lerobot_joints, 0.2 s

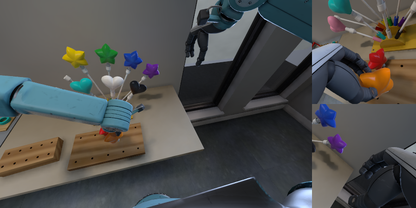R joints 108 56 -77 114 75 -89 57, 488 -242 422, 1 0 -100, 100 0 1, 49, tips 15 15 124, 24 79 125, 6 79 125. L joints 100 15 -113 118 65 -100 149, 404 98 189, 0 0 -100, -72 -70 0, 29, tips 15 -23 124, 24 -66 125, 7 -68 125. Torso joints 370. Base. Head -13 48. Camera 124 -18 625, 65 -15 -74, -23 -97 0
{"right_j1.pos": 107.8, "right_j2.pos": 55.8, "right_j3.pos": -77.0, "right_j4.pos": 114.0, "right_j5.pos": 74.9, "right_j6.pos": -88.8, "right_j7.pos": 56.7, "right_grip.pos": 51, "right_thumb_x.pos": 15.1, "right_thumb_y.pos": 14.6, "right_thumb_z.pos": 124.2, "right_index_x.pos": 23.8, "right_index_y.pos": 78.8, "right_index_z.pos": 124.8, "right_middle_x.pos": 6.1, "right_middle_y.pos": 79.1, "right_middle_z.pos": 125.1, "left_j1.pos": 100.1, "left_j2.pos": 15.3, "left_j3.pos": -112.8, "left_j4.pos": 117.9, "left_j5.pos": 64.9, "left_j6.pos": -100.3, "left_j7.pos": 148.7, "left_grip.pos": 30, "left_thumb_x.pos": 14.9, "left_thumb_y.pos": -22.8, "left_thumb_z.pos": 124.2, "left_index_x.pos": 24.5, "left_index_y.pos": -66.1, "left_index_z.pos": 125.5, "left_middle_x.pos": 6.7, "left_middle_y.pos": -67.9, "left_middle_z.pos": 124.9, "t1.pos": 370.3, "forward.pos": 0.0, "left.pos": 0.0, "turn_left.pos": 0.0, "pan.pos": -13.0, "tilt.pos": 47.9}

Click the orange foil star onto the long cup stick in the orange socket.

{"right_j1.pos": 107.8, "right_j2.pos": 55.8, "right_j3.pos": -76.9, "right_j4.pos": 114.0, "right_j5.pos": 75.0, "right_j6.pos": -88.8, "right_j7.pos": 56.7, "right_grip.pos": 52, "right_thumb_x.pos": 15.1, "right_thumb_y.pos": 14.4, "right_thumb_z.pos": 124.2, "right_index_x.pos": 23.7, "right_index_y.pos": 78.1, "right_index_z.pos": 124.8, "right_middle_x.pos": 6.1, "right_middle_y.pos": 79.2, "right_middle_z.pos": 125.1, "left_j1.pos": 101.5, "left_j2.pos": 12.3, "left_j3.pos": -111.2, "left_j4.pos": 114.9, "left_j5.pos": 63.6, "left_j6.pos": -97.6, "left_j7.pos": 140.4, "left_grip.pos": 15, "left_thumb_x.pos": 17.1, "left_thumb_y.pos": -39.6, "left_thumb_z.pos": 120.2, "left_index_x.pos": 22.9, "left_index_y.pos": -56.7, "left_index_z.pos": 122.8, "left_middle_x.pos": 6.3, "left_middle_y.pos": -60.0, "left_middle_z.pos": 122.2, "t1.pos": 370.4, "forward.pos": 0.0, "left.pos": 0.0, "turn_left.pos": 0.0, "pan.pos": -13.0, "tilt.pos": 47.9}
